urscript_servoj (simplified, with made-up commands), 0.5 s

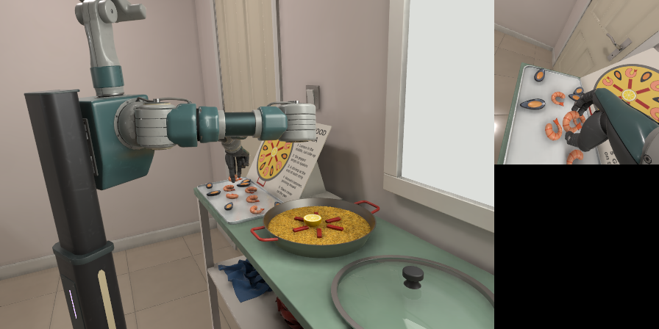R joints 85 45 -98 123 47 -61 62, 482 -25 82, 0 0 -100, 89 46 0, 39, tips 15 19 124, 24 73 125, 6 73 125, -10 41 60, -21 41 53. Torso joints 704. Base. Camera -451 -848 475, 75 61 -27, 61 -79 -7
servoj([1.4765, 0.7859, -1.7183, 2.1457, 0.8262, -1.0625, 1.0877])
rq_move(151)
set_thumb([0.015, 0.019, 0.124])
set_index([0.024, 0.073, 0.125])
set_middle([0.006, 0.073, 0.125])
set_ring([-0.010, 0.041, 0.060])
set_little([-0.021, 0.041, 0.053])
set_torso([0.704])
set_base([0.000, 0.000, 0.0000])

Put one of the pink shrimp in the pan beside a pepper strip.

servoj([1.5437, 1.2061, -1.8008, 2.1953, 1.1895, -0.7534, 0.3764])
rq_move(191)
set_thumb([0.016, 0.026, 0.123])
set_index([0.023, 0.069, 0.125])
set_middle([0.006, 0.068, 0.124])
set_ring([-0.010, 0.040, 0.060])
set_base([0.000, 0.000, -0.0002])
